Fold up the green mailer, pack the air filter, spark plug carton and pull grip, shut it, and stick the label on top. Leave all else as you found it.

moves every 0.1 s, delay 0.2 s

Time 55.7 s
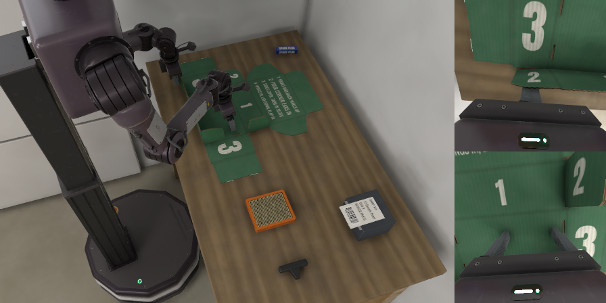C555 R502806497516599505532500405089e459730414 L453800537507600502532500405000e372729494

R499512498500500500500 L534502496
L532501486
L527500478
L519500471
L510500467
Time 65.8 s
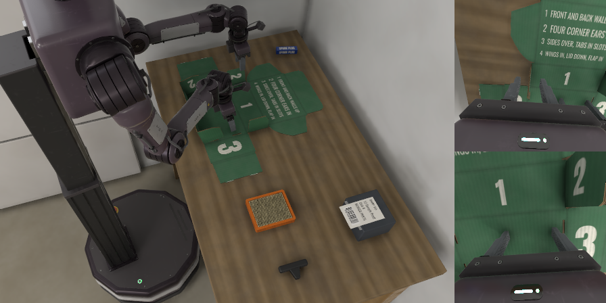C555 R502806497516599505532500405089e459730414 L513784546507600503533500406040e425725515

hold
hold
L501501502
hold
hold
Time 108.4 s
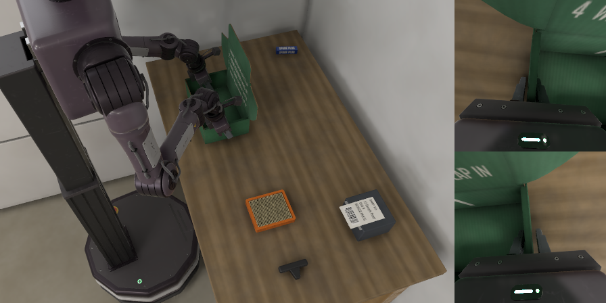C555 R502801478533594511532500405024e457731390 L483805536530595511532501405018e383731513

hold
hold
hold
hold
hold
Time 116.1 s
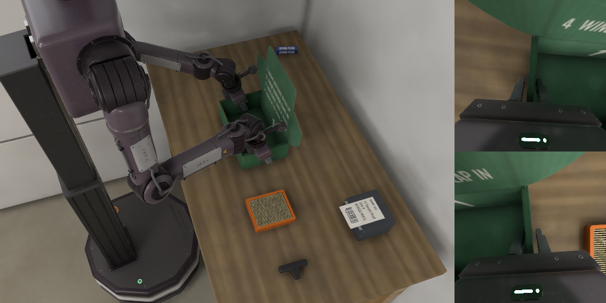C555 R536801452532594512533501405024e452731386 L516801509532594511532500405024e410730511

hold
hold
hold
hold
hold
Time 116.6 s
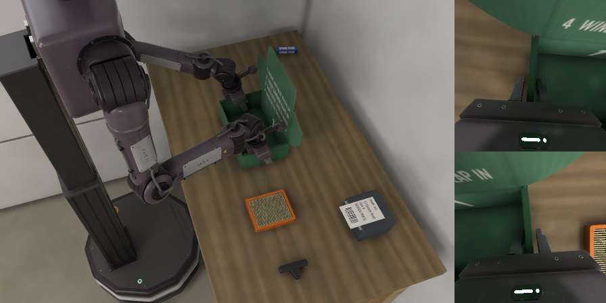C555 R536801452532594511533501405024e452731386 L516801509532594511532500405024e410730511

hold
hold
hold
hold
hold
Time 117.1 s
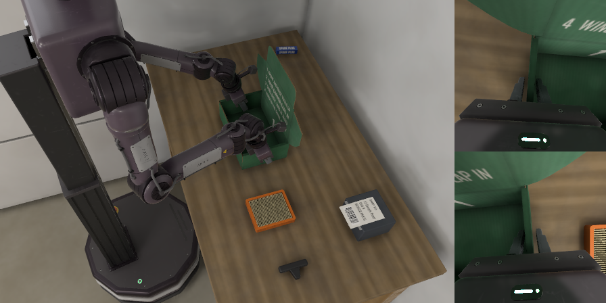C555 R536801452532594511533501405024e452731386 L516801509532594511532500405024e410730511

hold
hold
hold
hold
hold
hold
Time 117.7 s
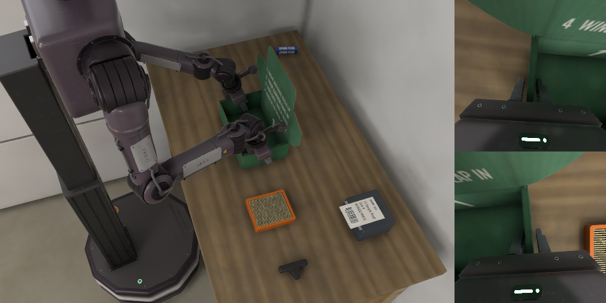C555 R536801452532594512533501405024e452731386 L516801509532594511532500405024e410730511

hold
hold
hold
hold
hold
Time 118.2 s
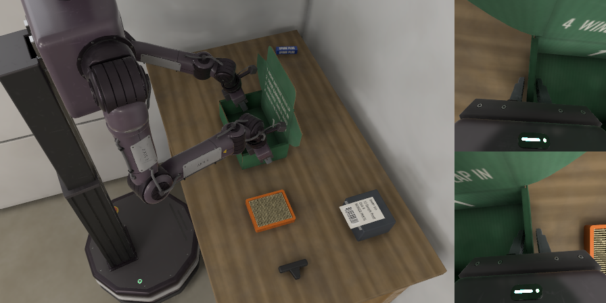C555 R536801452532594512533501405024e452731386 L516801509532594511532500405024e410730511

hold
hold
hold
hold
hold
hold
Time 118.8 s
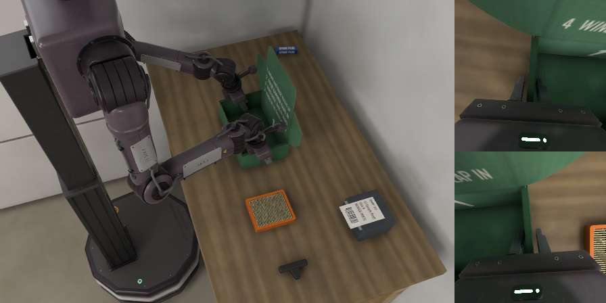C555 R536801452532594512533501405024e452731386 L516801509532594511532500405024e410730511

hold
hold
hold
hold
hold
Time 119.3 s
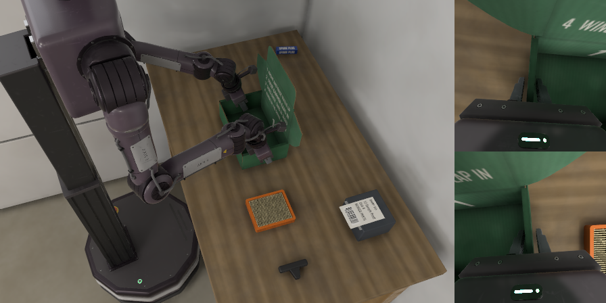C555 R536801452532594512533501405024e452731386 L516801509532594511532500405024e410730511

hold
R500479500 L499489500
R500458499500500500497 L499479500
R499451496500499500500 L498474500
R498459490501498500500 L498475500
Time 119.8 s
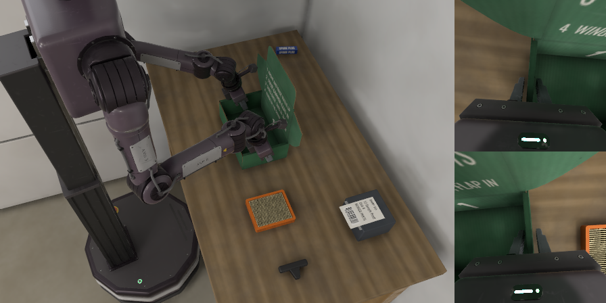C555 R536798452532594512533501405024e451731386 L516800509532594511533500405024e410730511

R496483476504494500500 L499474500
R494509462506491500500e465501516 L500475500
R493522455507490501479e471500520 L499475499
R493521457507491501500e484500521 L499476498
R494513474505494501500 L500485499
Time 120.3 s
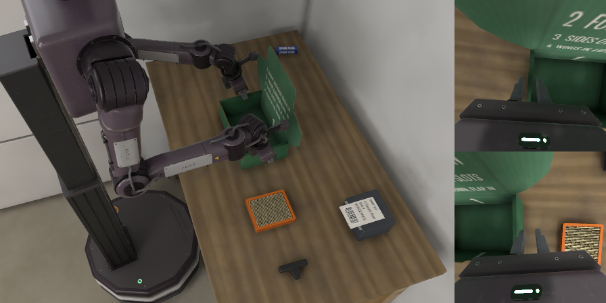C555 R535786439530593521542507410015e438732390 L516785509532594511532500405024e408731511

R497505491
hold
hold
hold
L498499500
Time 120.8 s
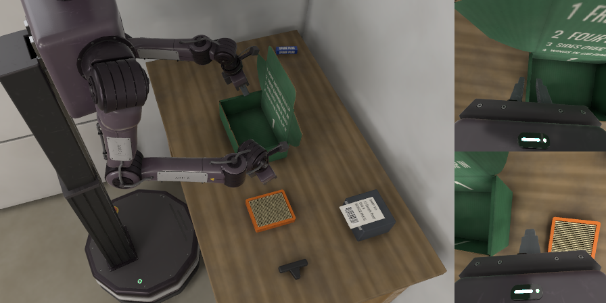C555 R533791430527592529549513414000e434732397 L516780509532594511532500405024e408731511

R498498500
R498498500 L498499500
hold
hold
hold
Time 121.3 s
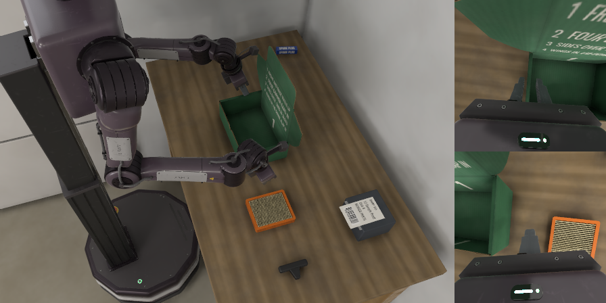C555 R533791430527592528548513413000e434732397 L516780509532594511532500405024e408731511

B500497498
B501487490
B501473480
R501501495 B501461471
R502502492501500500500 L502499492501500500500 B501454466
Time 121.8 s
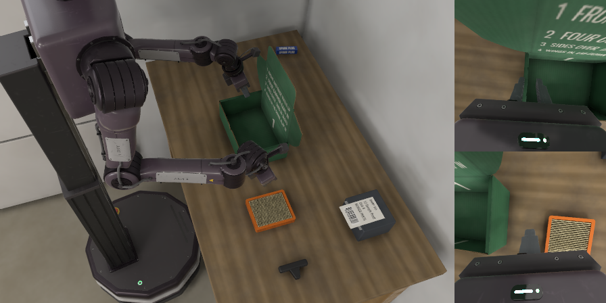C555 R534790426528592527547512412000e434732394 L518780505532594510531499405024e410731509

R501501495 B502453465
B502459470
B501470478
L496500507 B500485488
hold
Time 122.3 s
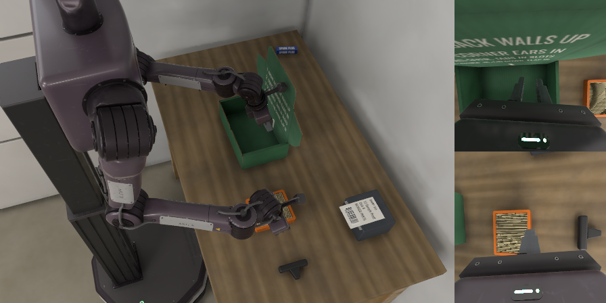C555 R543791386530592525536513408000e439732370 L537780467533594507519501402024e428731487

hold
hold
hold
hold
hold
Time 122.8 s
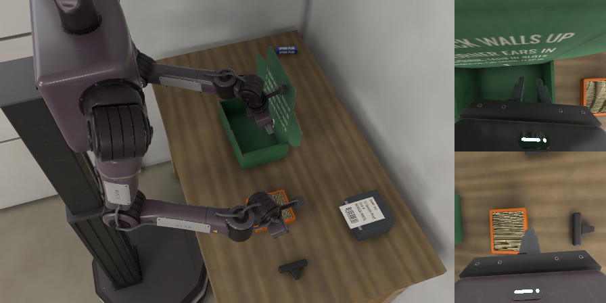C555 R542790386531592524535512407000e439732366 L537780467534594506518500402024e430731484

hold
hold
hold
R499499501
hold
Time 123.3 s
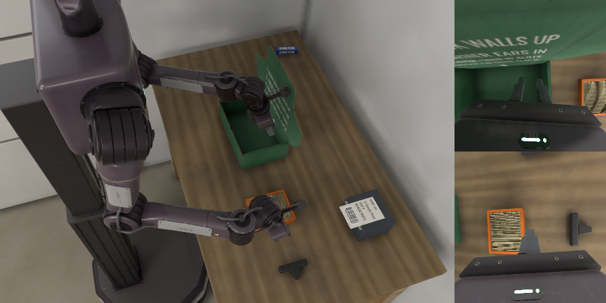C555 R542791384531592524535513407000e439732366 L537780465533594506518500402024e431731483

L499499498500500500494
L493497482499499499500
L485495462497498498488
R498499501 L481497452497498498500
L482499449497497498495
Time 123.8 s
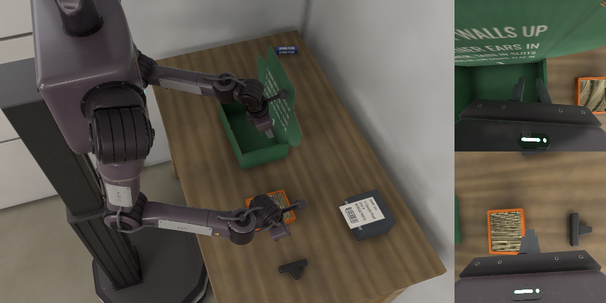C555 R543791384531592524535513407000e439732366 L536779460534594505519499402019e430731483

R499499501 L488507450496497498500
L494517452495497498495
R499499501 L498524454496498497500
R499499501 L500527457497498497500
L500519472
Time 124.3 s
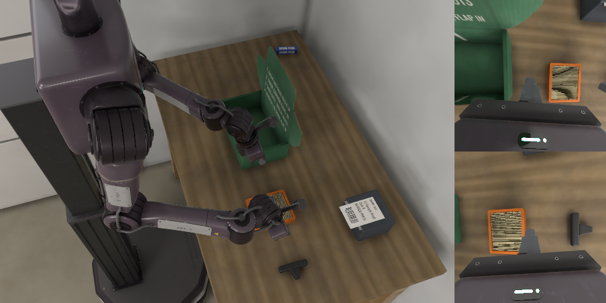C555 R542791384531592524535513407000e439732366 L530784432537593501524491403000e432731481

R499499501499500499500 L499506490498500499500
hold
hold
R499498501500500500500 L499499501500500500500
R499499500
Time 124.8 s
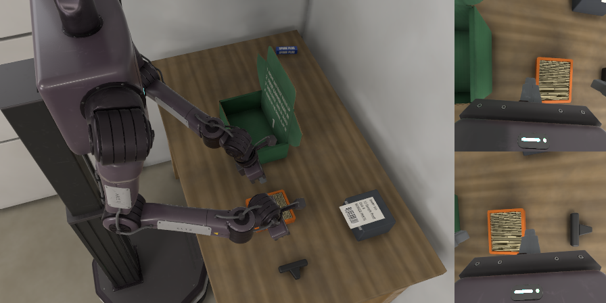C555 R542791385532592523535512407000e438732365 L530790422540592499525488404000e435730475

hold
hold
hold
hold
hold
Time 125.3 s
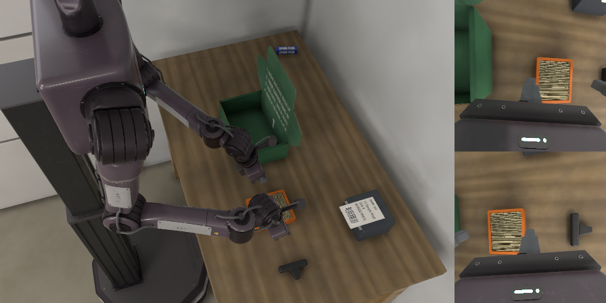C555 R542791385531592524535512407000e439732366 L530790422540592499525488404000e435730475

hold
hold
hold
R500516502 L500516499
R500531502 L501532497500499501500
R499532502 L501533495
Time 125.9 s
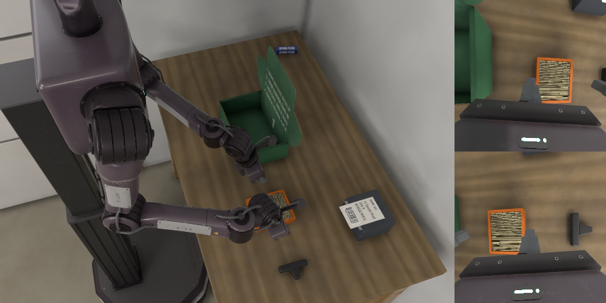C555 R543791385532592524535512407000e439732366 L530791422540592499525488404000e435730475

R498524504501500500500 L501524495
R497513505 L500513496
R497502506 L500503497
R497498506 L500498497
R497499506 L500499497
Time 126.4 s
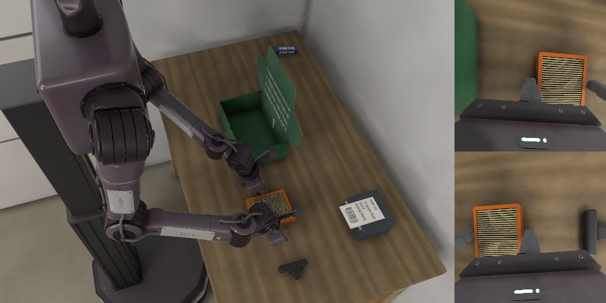C555 R542804386531592524535513407000e440732361 L532805420539592499526488404000e438729470

R498499505 L500499496e506498500
R498499504 L500499496e506498501
hold
R498499504500499500500
hold
